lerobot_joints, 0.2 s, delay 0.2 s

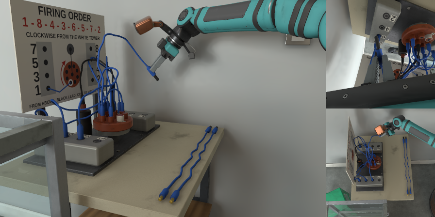R joints 54 20 70 30 62 -76, 667 -672 1062, 64 -12 -76, -14 95 -27, 10. Camera 571 387 1142, 5 -97 -22, -100 -5 0
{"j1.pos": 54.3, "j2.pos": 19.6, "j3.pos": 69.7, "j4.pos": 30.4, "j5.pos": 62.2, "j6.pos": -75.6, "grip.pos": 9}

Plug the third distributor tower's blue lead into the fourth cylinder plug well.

{"j1.pos": 55.3, "j2.pos": 22.2, "j3.pos": 75.5, "j4.pos": 54.1, "j5.pos": 53.6, "j6.pos": -82.4, "grip.pos": 0}
